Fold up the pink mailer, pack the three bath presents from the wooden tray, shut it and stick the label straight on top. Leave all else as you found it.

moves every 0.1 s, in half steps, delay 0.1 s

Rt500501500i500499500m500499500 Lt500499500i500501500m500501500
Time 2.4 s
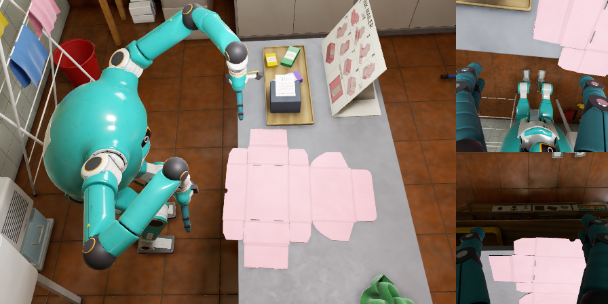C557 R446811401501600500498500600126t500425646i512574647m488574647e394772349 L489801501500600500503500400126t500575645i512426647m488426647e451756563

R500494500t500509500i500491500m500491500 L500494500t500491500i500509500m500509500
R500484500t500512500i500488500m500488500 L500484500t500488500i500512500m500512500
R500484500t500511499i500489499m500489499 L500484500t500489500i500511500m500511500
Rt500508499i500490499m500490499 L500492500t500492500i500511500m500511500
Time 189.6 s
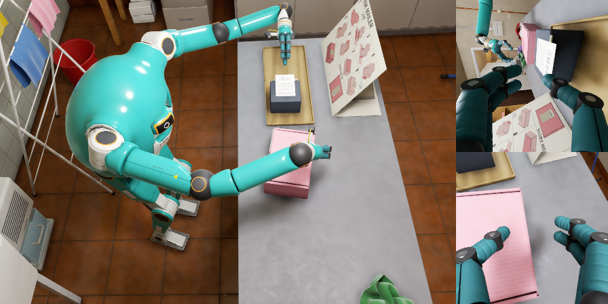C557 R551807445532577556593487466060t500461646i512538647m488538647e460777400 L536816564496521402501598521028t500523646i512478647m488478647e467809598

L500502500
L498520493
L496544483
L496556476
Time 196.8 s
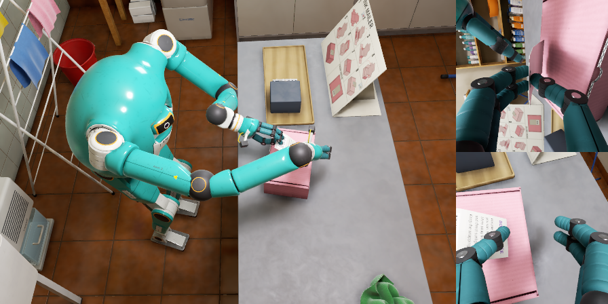C557 R551807445532577556593487465060t500461646i512538647m488538647e460777400 L521808456589541480460591509000t500506645i512490646m488491646e474827529

hold
L502500500
hold
R500502500 L500504500
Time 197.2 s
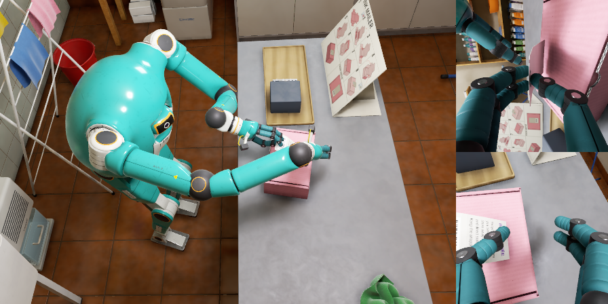C557 R551807445532577556593487465060t500461646i512538647m488538647e460777400 L522809457589541481460591509000t500506645i512490646m488491646e474828529

R500510500500498500500 L500516500
R500518500 L502528500500498500500t500497499e495508511
R502522499500496500500 L502532500e493508513
R502522499500496500500 L500532500500498500500e491512512
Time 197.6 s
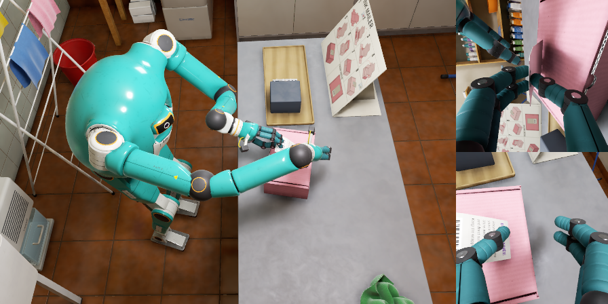C557 R551810445531577556593487466060t500461646i512538647m488538647e460778401 L522813457589541481460591509000t500506645i512490646m488491646e473829531

R500522500500496500500 L500534500
R500522500 L500532498500498500500
R500510500500498500500 L502518499
hold
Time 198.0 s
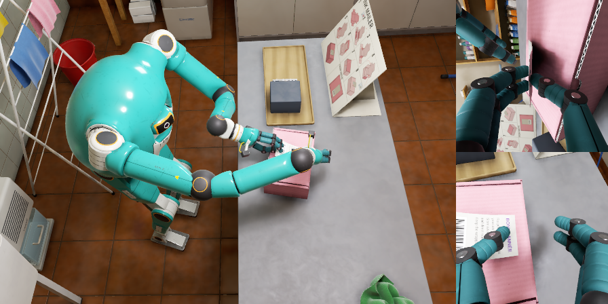C557 R551814445530577557594487469060t500461646i512538647m488538647e461780402 L522819457590541483460591508000t500505645i512490646m488491646e471831532

hold
hold
R494514500500504500500
R485528501500508500500
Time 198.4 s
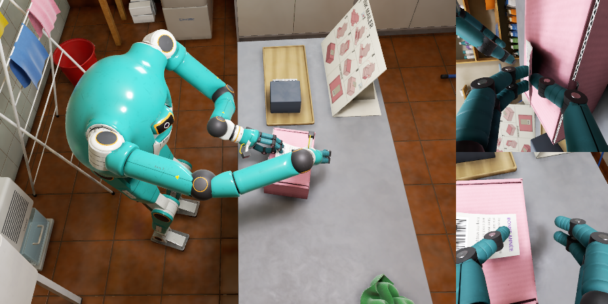C557 R551814445530577557594487469060t500461646i512538647m488538647e460781401 L522819457590541482460591508000t500505645i512490646m488491646e471831532

R484534498500508500500
R488528499
R494526500500502500500
R498522500
